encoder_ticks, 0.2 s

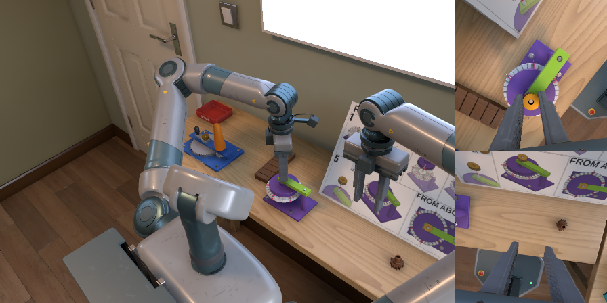R joints 130 27 -97 110 -53 90 -104, 463 -79 199, 0 0 -100, 7 -100 0, 42. L joints -57 135 79 124 -64 88 -147, 462 202 108, 0 0 -100, -68 -73 0, 24. Torso joints 477. Camera -167 -434 944, 44 64 -63, 76 -64 -11
3524,2358,947,3300,1442,3068,869,42,1398,3581,2948,3453,1319,3052,371,24,477

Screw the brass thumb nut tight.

3524,2358,947,3300,1442,3069,869,42,1397,3582,2947,3452,1318,3051,371,39,477
